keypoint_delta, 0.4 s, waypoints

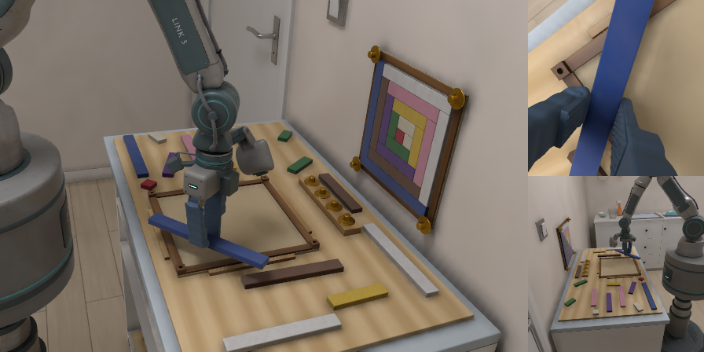R -63 577 807, -2 100 -4, 48 4 87, 26. Base. Camera 1446, 3 49 87, 100 -6 0

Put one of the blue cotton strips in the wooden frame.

R450512574476500530506501485 B500500500
